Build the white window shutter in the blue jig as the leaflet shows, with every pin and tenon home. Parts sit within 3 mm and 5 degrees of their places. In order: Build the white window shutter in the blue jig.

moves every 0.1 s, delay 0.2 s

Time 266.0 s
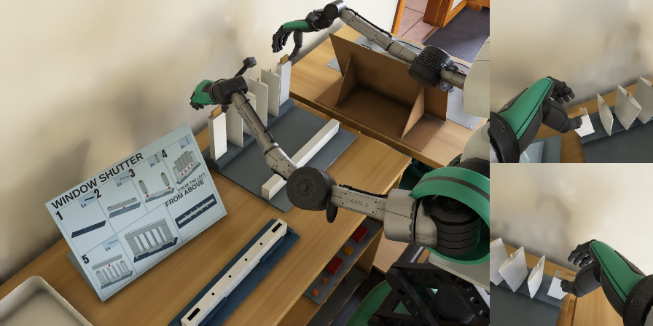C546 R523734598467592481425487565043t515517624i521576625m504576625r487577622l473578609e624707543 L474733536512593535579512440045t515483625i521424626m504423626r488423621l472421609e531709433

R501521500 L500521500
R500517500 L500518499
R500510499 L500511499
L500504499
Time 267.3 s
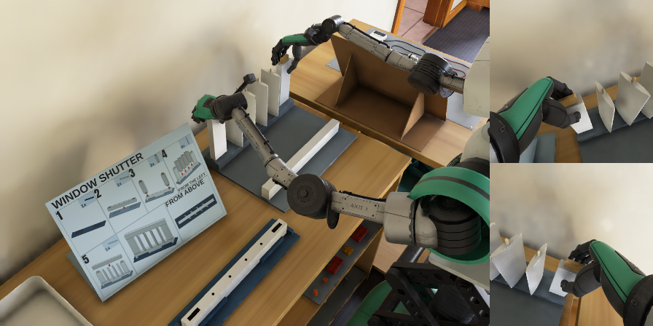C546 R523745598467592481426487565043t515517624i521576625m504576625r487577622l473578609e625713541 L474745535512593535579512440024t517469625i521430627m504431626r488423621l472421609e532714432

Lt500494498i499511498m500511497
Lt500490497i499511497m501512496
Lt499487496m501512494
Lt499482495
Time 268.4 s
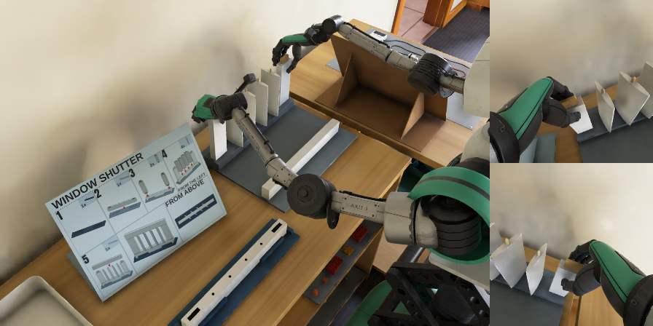C546 R523745598467592481426487565032t516523624i521571626m504571626r487577622l473578609e625713541 L474745535512593535579512440017t516472626i521440626m504440626r488423621l472421609e532714432

Rt500504499i499491499m500491498
Rt500507498i499491499m501489497
Rt501512497i499490498m501489497
Rt501516496i499490498m501488496
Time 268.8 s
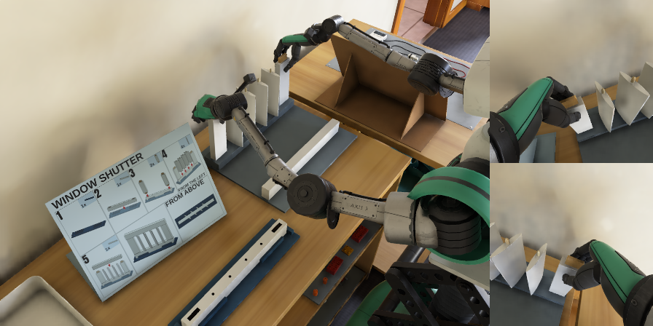C546 R523745598467592481426487565018t516530625i521563626m504563626r487577622l473578609e625713541 L474745535512593535579512440017t516471626i521440626m504440626r488423621l472421609e532714432

Rt501519495m500488495
Rt500522494i500491497m500488494
Rt500525493m500489494
hold
R500499500 L500499500
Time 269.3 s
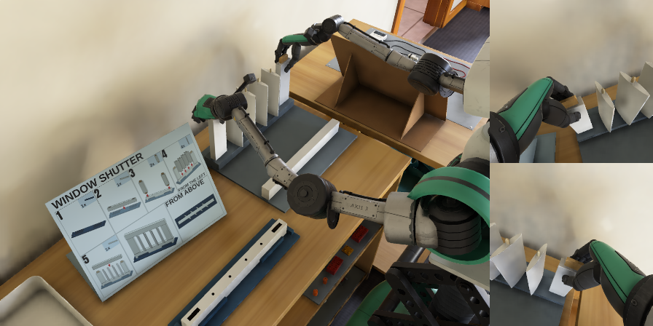C546 R523745598467592481425487565016t516529626i521561626m503560626r487577622l473578609e625713541 L474745535512593535579512440017t516471626i521440626m504440626r488423621l472421609e532714432

R500495500 L500495500
R500490501 L500490500
R500483501 L500482500
R500477500 L501477500
R500473499 L501473500
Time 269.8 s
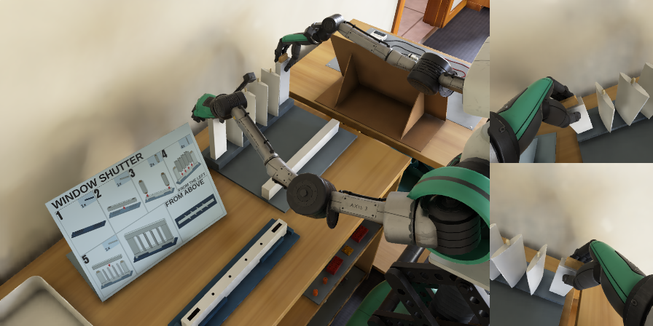C546 R523743598467592481425487565016t516530626i521562626m503561626r487577622l473578609e625712542 L474743536512593534579512440017t516472626i521439626m504440626r488423621l472421609e531714432

R501474499 L501475499
R501483500 L500484500
L500493500
hold
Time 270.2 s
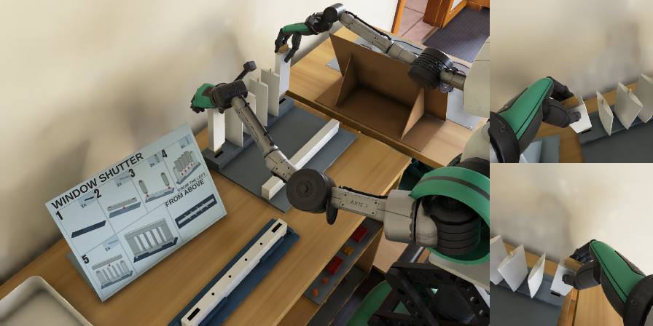C546 R523735598467592481425487565016t516530626i521562626m503561626r487577622l473578609e624708542 L474735536512593535579512440017t517471626i521439626m504440625r488423621l472421609e531710432

hold
hold
hold
Le503505504
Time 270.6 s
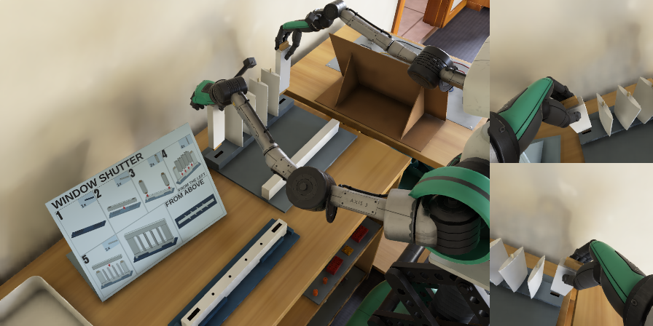C546 R523732598467592481425487565016t516530626i521562626m503561626r487577622l473578609e624708542 L474732536512593535579512440017t517471626i521439626m504440625r488423621l472421609e531709433

hold
Le504505505
hold
hold
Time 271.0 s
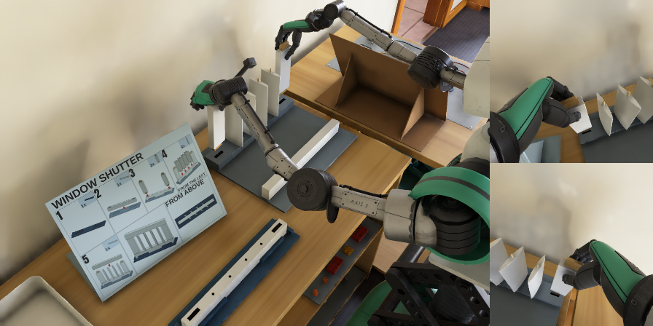C546 R523732598467592481425487565016t516530626i521562626m503561626r487577622l473578609e624708542 L474732536512593535579512440017t517471626i521439626m504440625r488423621l472421609e531711433

hold
hold
R500499500
Re505496505
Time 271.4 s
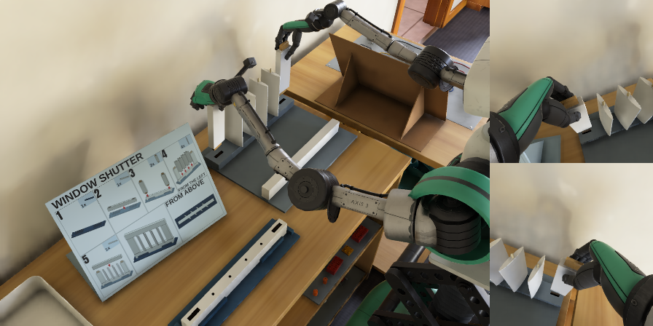C546 R523732598467592481425487565016t516530626i521562626m503561626r487577622l473578609e624707542 L474732536512593535579512440017t517471626i521439626m504440625r488423621l472421609e532711434

R501498501e508492506
R502499502500501501500e508492507
Re507491506
R502499500e506491506
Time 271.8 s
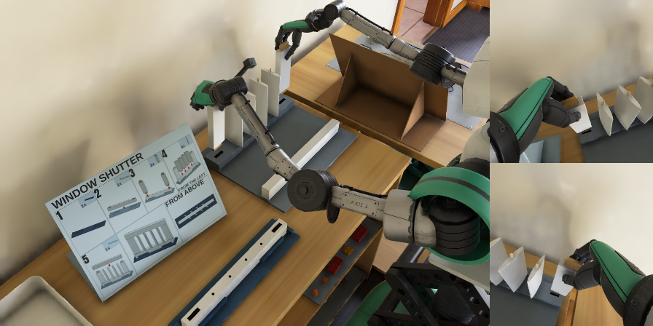C546 R523733598467593481425487565016t516530626i521562626m503561626r487577622l473578609e625706544 L474732536512593535579512440017t517471626i521439626m504440625r488423621l472421609e532712434

Re505491506
R501498501e504489504
Re503490503
R501498501
